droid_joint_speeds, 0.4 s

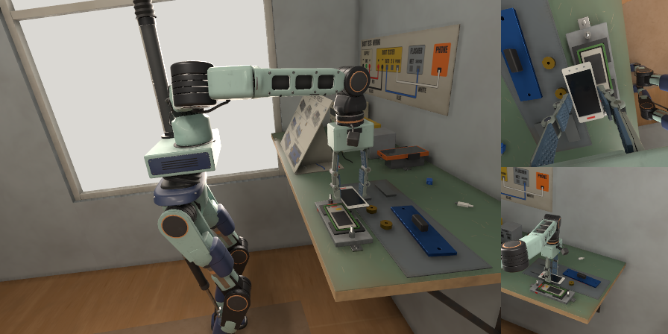R joints 80 79 84 95 100 -83 103, 473 -293 80, 1 0 -100, -100 -1 -1, 53. Torso joints 408. Base. Camera 232 -957 436, -2 93 -36, 99 -3 -12

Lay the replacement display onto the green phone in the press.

[0.21, 0.07, -0.08, 0.12, -0.09, 0.09, -0.09, 0.65, 0.000, 0.000, 0.000, 0.000]
